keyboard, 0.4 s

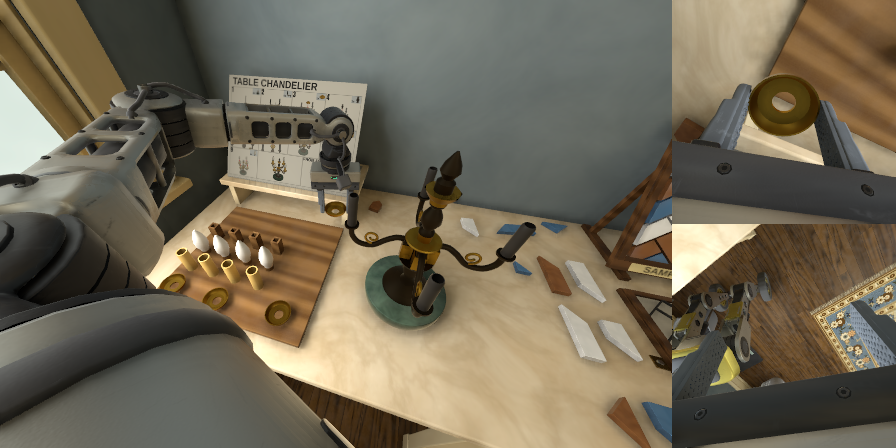R 439 69 -145, 0 100 0, 80 0 -60, 110. L -1 376 456, 0 100 1, -100 0 3, 56. Base. Head 36 44. Camera 510, 0 69 72, 100 0 0

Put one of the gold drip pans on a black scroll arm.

L> d61 r65 s17 x10
